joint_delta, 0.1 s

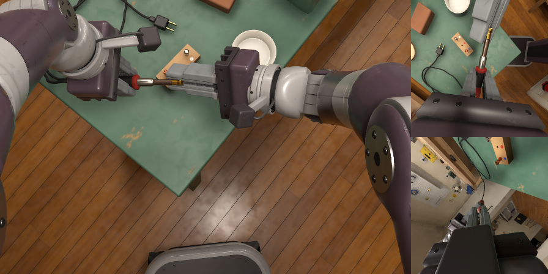R joints 1 61 25 79 -77 -67 143, 541 4 152, 31 89 -33, -65 -5 -76, 9. L joints -6 53 14 72 21 42 71, 544 85 145, -3 -24 -97, -99 17 -2, 19. Torso joints 878. Camera 339 -13 824, 16 -2 -99, -11 -99 0

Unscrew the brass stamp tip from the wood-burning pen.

R493503500497507502500491 L499499500500506503492481
